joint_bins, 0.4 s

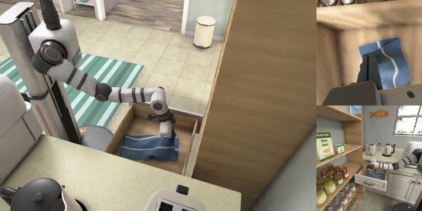R joints 47 -1 51 -6 -76 1, 622 -239 806, 38 -10 -92, -2 -100 9, 1. Torso joints 726. Camera 581 -949 1699, -4 71 -70, 100 8 3

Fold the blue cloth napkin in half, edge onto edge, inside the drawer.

135 114 93 103 152 151 0 128
